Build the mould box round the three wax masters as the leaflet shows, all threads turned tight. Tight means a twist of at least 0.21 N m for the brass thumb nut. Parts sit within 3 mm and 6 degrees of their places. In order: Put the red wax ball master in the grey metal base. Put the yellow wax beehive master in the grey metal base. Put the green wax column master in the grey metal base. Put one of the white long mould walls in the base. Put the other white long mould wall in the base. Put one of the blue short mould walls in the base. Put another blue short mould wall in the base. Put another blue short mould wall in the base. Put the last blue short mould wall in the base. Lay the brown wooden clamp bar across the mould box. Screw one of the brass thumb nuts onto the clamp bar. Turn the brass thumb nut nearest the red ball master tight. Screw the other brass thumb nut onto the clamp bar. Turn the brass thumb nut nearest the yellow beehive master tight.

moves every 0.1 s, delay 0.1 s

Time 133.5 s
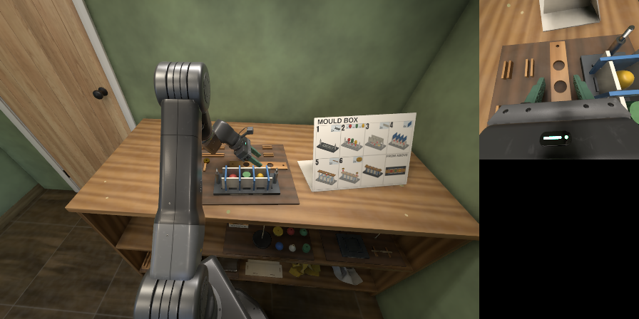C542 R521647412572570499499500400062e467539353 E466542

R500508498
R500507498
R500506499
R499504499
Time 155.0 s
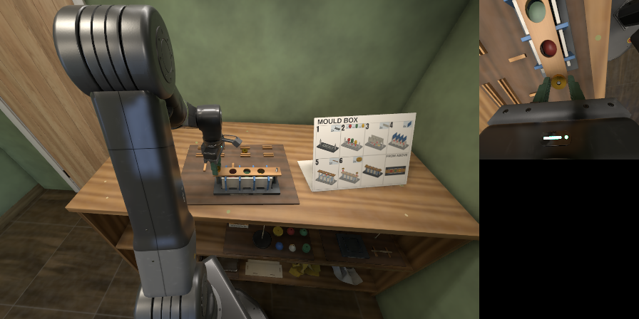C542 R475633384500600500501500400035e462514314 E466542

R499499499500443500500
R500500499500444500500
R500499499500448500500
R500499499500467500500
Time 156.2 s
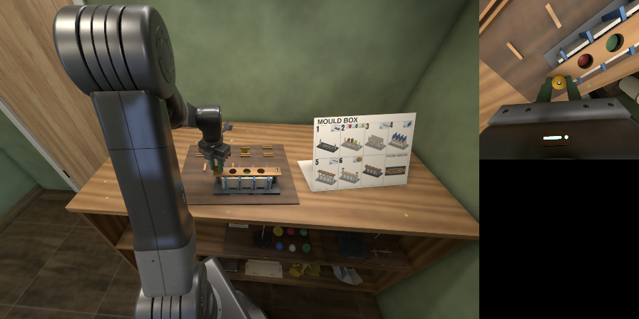C542 R475633384500600500586500450027e462514314 E466542

R500499499500523500500
R500499499501544500493
R500499499501555500500
R500499499500557500500
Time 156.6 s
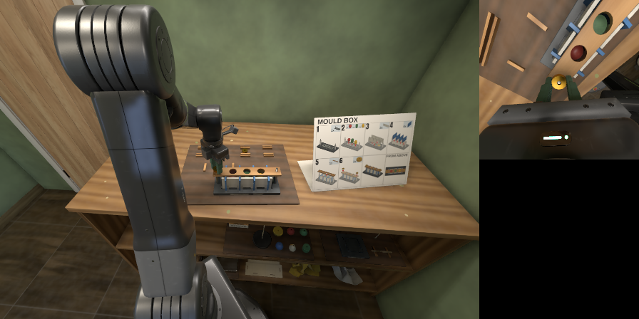C542 R475633384500600500557500418027e462514314 E466542

R500499499500557500500
R500499498500557500500
R500499498500557499500
R500499498500557499504
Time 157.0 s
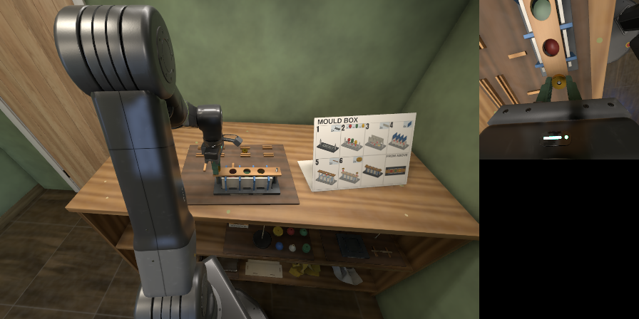C542 R475633384500600500466500406027e462514314 E466542

R500499498500557500500
R500499498500557500500
R500499498500557499500
R500499498500557499500
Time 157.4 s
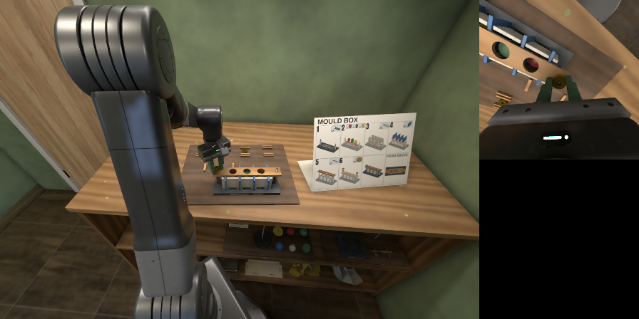C542 R475633384500600500407499463027e462514315 E466542

R500499498500557500500
R499499498500557500500
R499499498500557499500
R499499498500557499500
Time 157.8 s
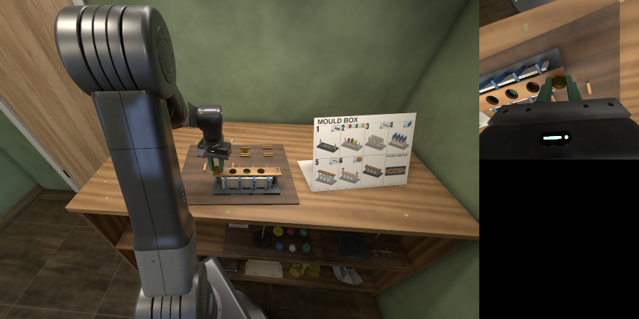C542 R475633384499600500411500545027e462514314 E466542

R499499498500556500500
R499499498500556500500
R499499498500557500500
R499499498500557500500
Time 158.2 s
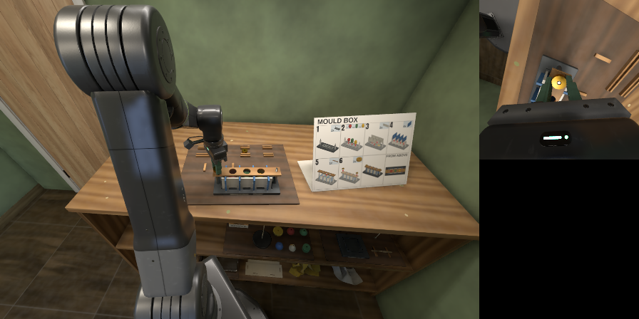C542 R475633384500600500474500597027e462514314 E466542

R499499498500557500500
R499499498500557500500
R499499499500557500500
R499499499500557500500
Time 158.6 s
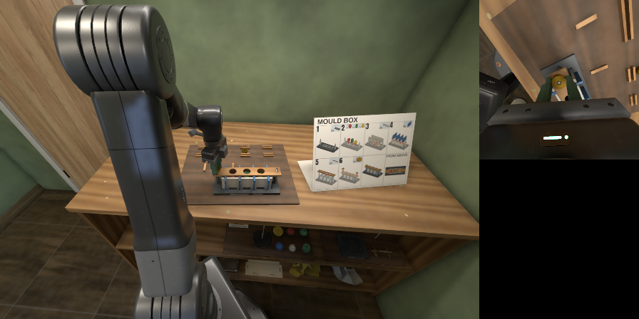C542 R475633384500600500546500589027e462514314 E466542

R499499499500557500500
R499499499500553500500
R499499499500534500500
hold
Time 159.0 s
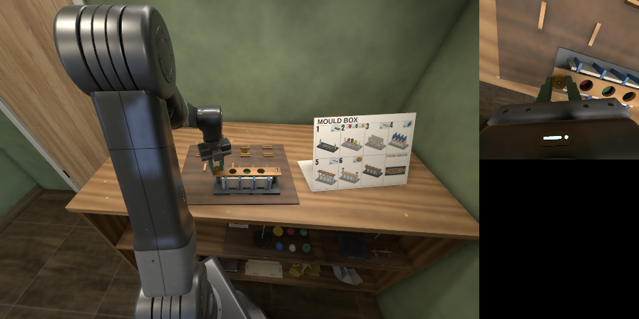C542 R475633384500600500596500527027e462514314 E466542

hold
hold
R499499499500500500510
R499499499500500500508
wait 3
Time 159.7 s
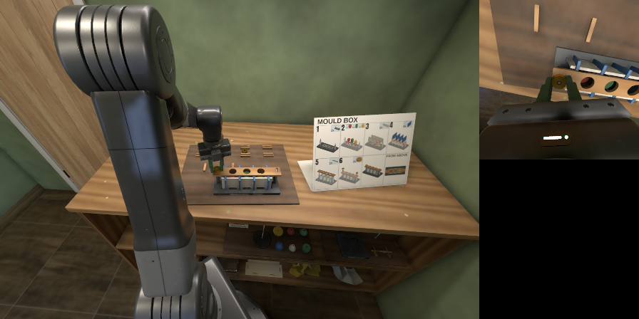C542 R475633384500600500597500526035e462514314 E466542

hold
R500500499500487500500
R500500499500465500500
R500500499500449500500
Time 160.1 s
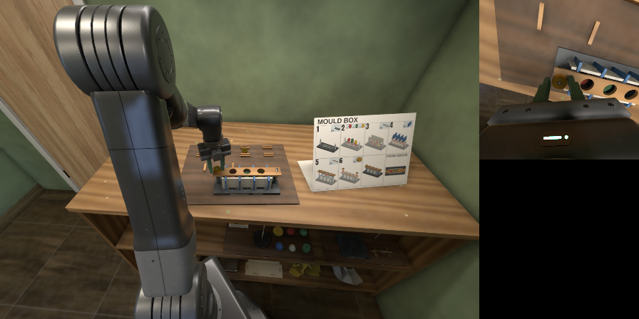C542 R475633384500600500592500539035e462514314 E466542

R500499499500444500500
R500499499500443500500
R500499499500443500500
R500500499500443500500
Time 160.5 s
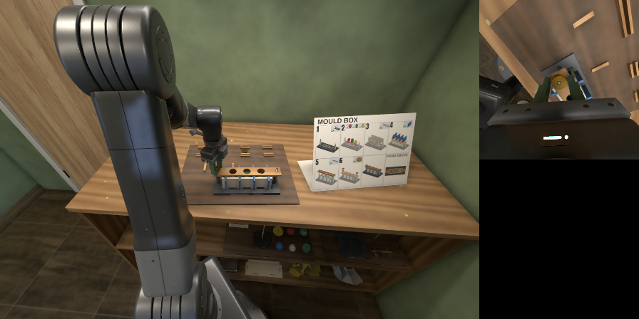C542 R475633384500600500523500597035e462514314 E466542

R500500499500443500500
R499499499500444500500
R499499499500444500500
R500499499500443500500
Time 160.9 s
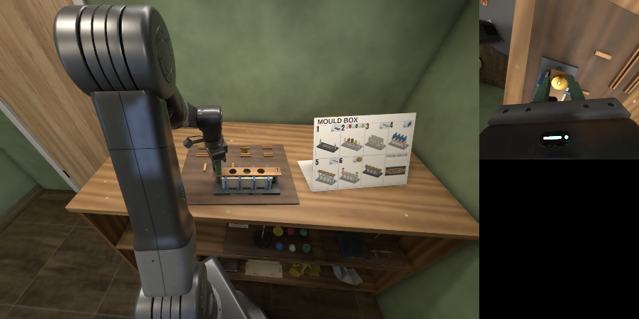C542 R475633384500600500452500588035e462514314 E466542

R500500499500443500500
R500500499500443500500
R500499499500443500500
R500499499500443500500
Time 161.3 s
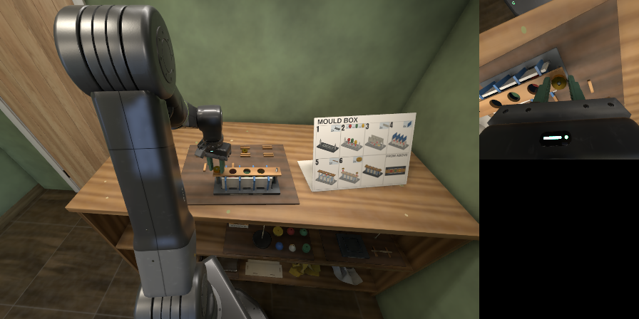C542 R475633384500600500402500522035e462514315 E466542

R500499499500443500500
R499500499500443500500
R499500499500443499500
R500499499500443499500
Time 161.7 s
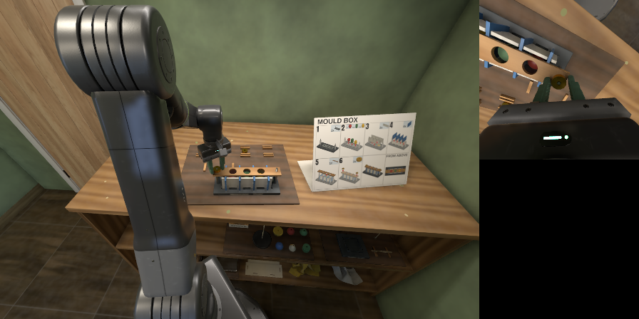C542 R475633384500600500426500433035e462514315 E466542

R500499499500444500500
R500499499500444500500
R500500499500443500500
R500499499500443500500
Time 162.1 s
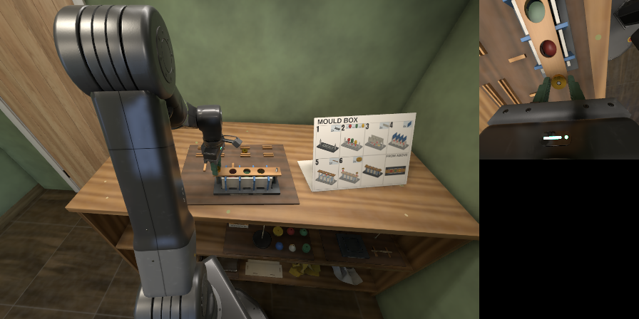C542 R475633384500600500501500400035e462514315 E466542

R500499499500443500500
R499499499500443500500
R499500499500443500500
R500500499500456500500
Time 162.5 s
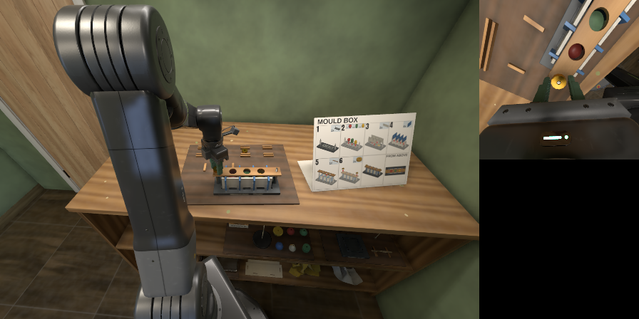C542 R475633384500600500575500434035e462514314 E466542

R500500499500478500500
hold
hold
R500499499500501500487
hold
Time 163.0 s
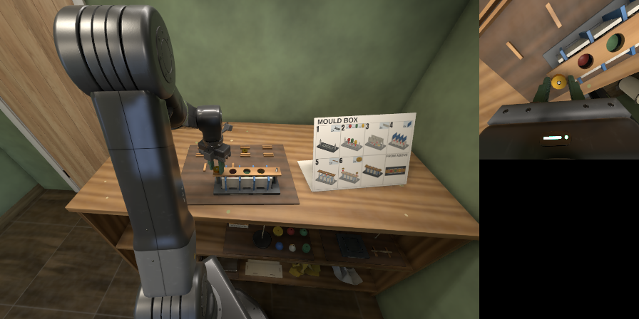C542 R475633384500600500587500450035e462514315 E466542

hold
hold
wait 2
R500499499500504500493
R500499499500523500500
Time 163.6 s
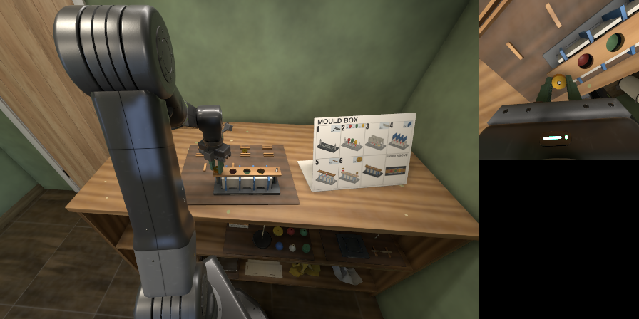C542 R475633384500600500586500450027e462514315 E466542

R500499499500544500500
R500499499500555500500
R500499499500557499504
R500499499500557499500
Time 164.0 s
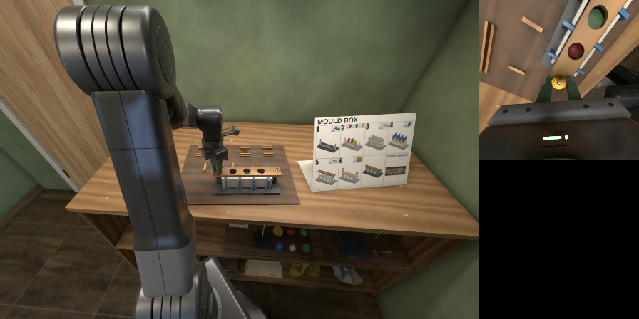C542 R475633384500600500548500412027e462514315 E466542

R500499499500557500500
R500499498500557500500
R500499498500557499500
R500499498500557499500
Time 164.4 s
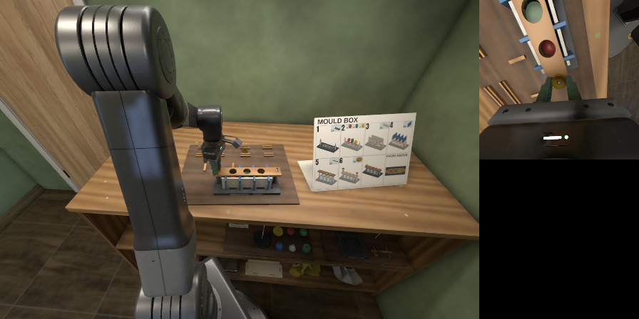C542 R475633384500600500456500410027e462514315 E466542

R500499498500557499500
R500499498500557500500
R500499498500556500500
R500499498500556499500
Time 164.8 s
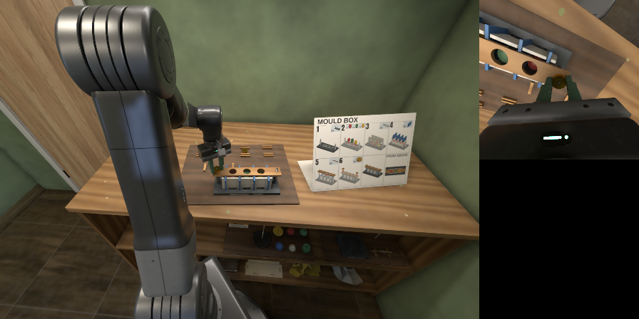C542 R475633384500600500404499473027e462514315 E466542

R500499498500557499500
R499499498500557500500
R499500498500557500500
R499500498500557500500
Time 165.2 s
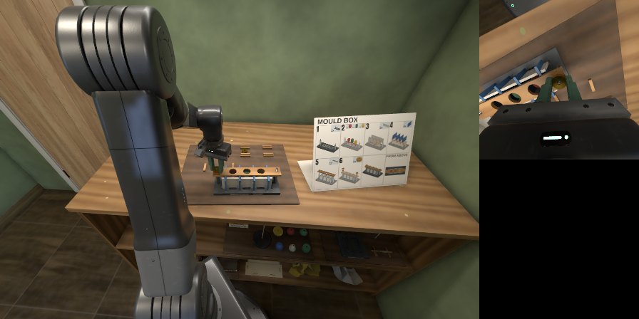C542 R475633384499600500411500545027e462514315 E466542

R499500498500557500500
R499500498500557500500
R499500498500557499500
R499500498500557499500
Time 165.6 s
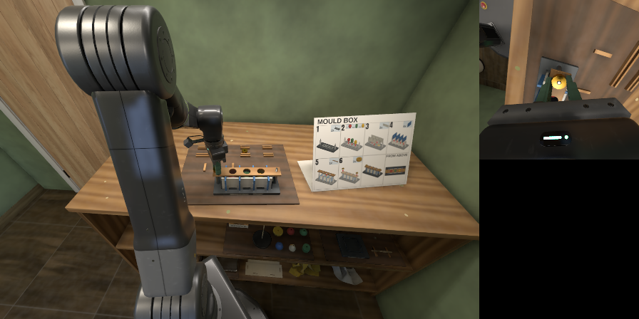C542 R475633384499600500474500597027e462514315 E466542

R499500498500557500500
R499500499500557500500
R499500499500557500500
R499500499500557500500
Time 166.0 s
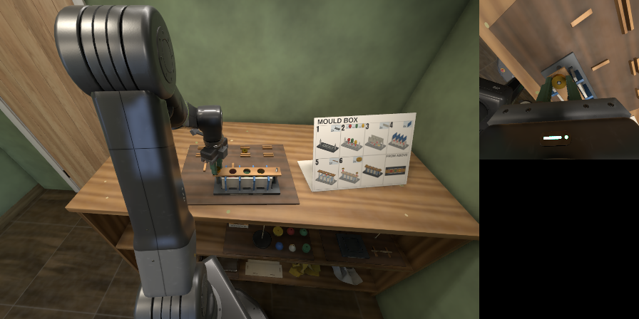C542 R475633384500600500555500583027e462514315 E466542

R499500499500553500500
R499500499500533500500
R499500499500512500500
hold
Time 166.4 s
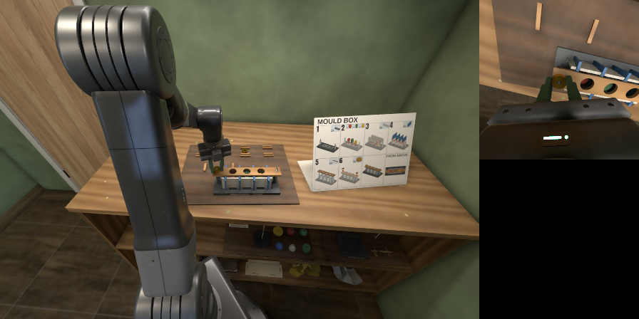C542 R475633384500600500596500528027e462514315 E466542

hold
R499499499500500500510
R499499499500500500508
hold
hold
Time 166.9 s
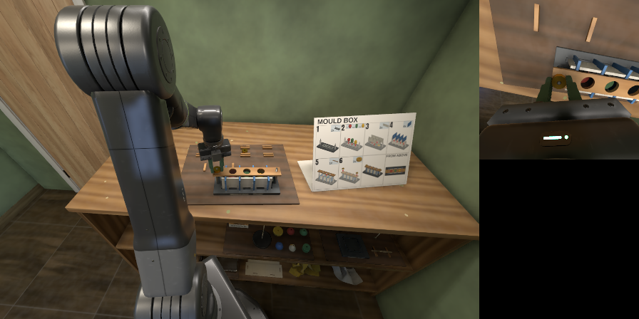C542 R475633384500600500597500526027e462514315 E466542

R500500499500496500500
R500500499500477500500
R500500499500456500500
R500499499500445500500
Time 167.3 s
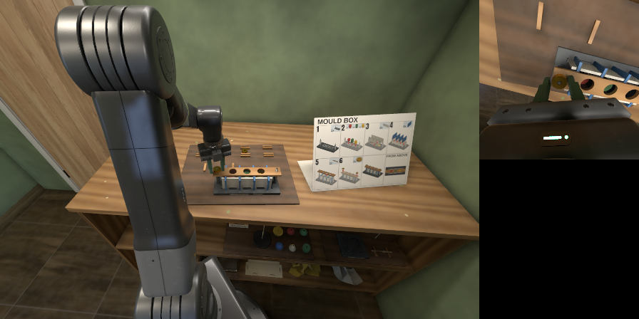C542 R475633384500600500588500547035e462514315 E466542

R500499499500443500500
R500499499500443500500
R499499499500443500500
R499500499500443500500
